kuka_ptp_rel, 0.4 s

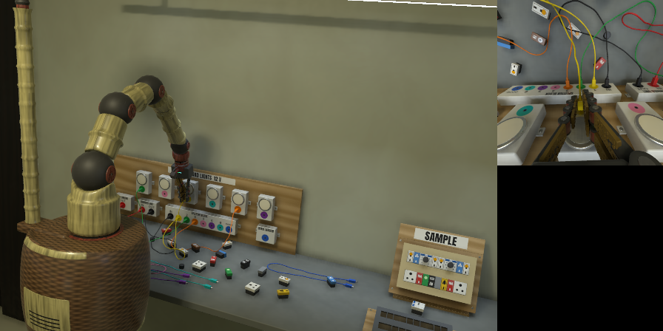R joints -6 38 30 69 -3 29 7, 778 67 196, 24 0 -97, -1 100 0, 11. Torso joints 433. Base. Camera -1093 -902 968, 91 32 -27, 35 -93 8

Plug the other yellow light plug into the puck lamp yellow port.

PTP_REL {A1 0.00, A2 0.14, A3 -0.06, A4 -0.12, A5 0.01, A6 0.07, A7 -0.01}
GRIP(32.7)
SET_base({forward -0.4, left 0.0, turn_left 0.01})
